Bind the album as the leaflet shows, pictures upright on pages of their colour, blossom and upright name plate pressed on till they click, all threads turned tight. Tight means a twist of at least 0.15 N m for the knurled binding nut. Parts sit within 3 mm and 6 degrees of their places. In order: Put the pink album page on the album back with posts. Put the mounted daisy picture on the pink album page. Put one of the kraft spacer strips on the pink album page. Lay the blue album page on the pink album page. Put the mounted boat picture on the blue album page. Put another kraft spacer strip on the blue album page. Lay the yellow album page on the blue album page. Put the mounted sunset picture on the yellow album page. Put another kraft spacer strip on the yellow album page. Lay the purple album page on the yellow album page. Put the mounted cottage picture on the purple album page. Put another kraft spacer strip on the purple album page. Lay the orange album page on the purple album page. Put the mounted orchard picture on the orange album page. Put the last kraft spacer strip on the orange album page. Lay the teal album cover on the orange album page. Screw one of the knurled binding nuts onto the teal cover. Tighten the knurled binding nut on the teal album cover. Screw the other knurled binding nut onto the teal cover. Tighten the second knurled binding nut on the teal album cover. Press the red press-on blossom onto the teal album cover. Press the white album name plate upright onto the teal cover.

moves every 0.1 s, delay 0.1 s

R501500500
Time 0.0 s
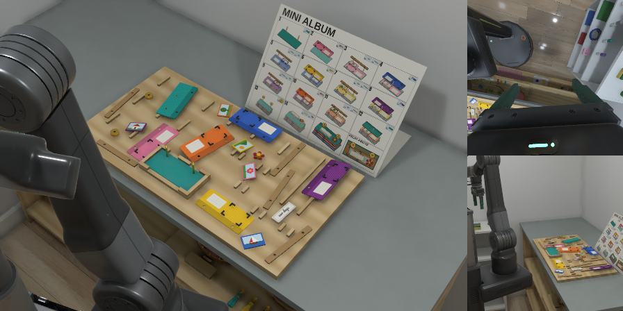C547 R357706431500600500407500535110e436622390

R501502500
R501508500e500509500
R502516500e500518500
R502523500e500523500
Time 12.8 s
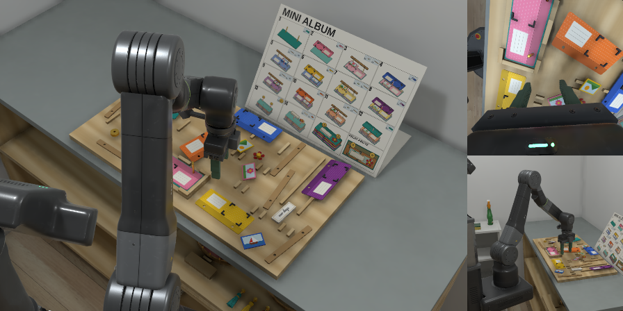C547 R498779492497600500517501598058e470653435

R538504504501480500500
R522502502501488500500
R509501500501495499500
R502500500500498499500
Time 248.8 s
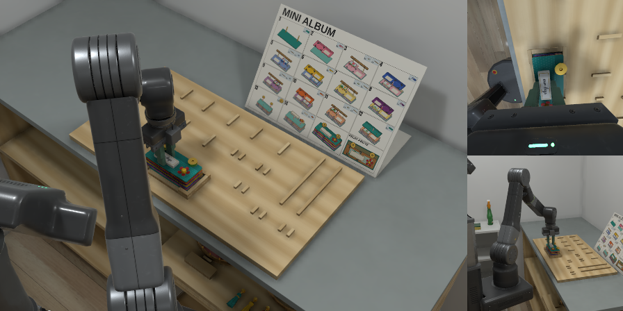C547 R459774494500600500564500577021e452650429

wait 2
R500502499
R500504499
R500505499
R500507499
R500508499
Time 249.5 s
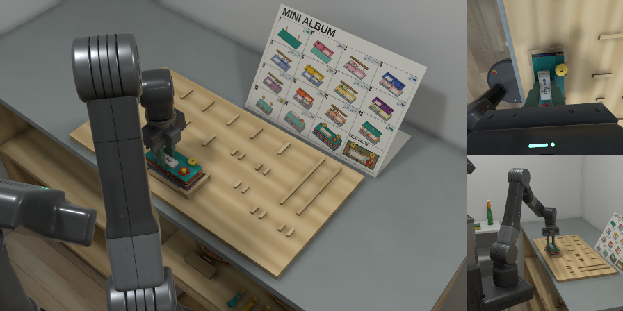C547 R459775494500600500564500577021e451650430

R500508499
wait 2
R500505499
R500503499
R500501499
R500499499
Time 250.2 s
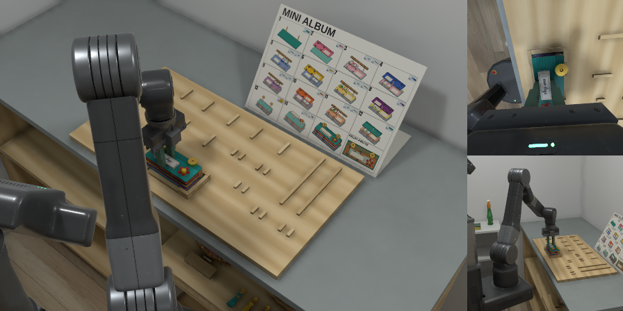C547 R459775494500600500564500577021e451650430

R500498499
R500497499
hold
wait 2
R500500499
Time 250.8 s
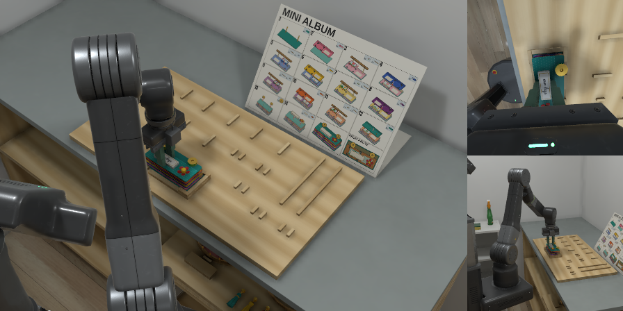C547 R459774494500600500564500577021e452650429

R500501499500500500510
R500501499500500500508
hold
hold
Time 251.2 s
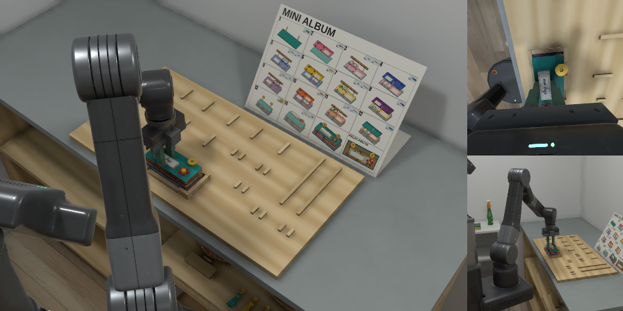C547 R459775494500600500564500577027e451650430

hold
hold
R500495499
R500489499
R500479497
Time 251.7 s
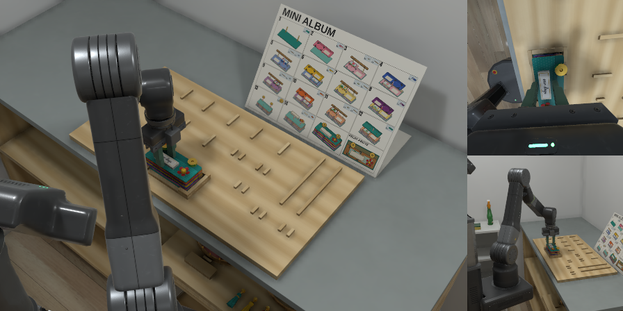C547 R459774494500600500564500577029e451650429

R500470495
R500461490
R500458486500500500530
R500461484
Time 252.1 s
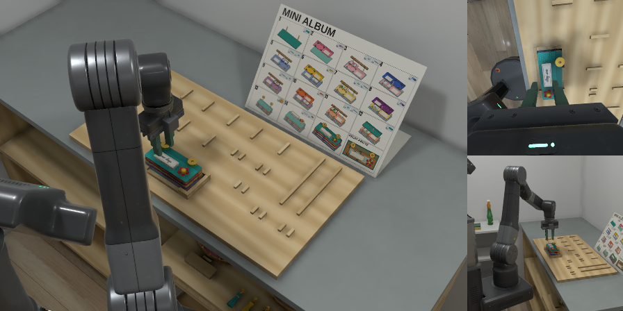C547 R458758491500600500564500577029e453644416

R499469484
R499479487
R500488492
R500494496
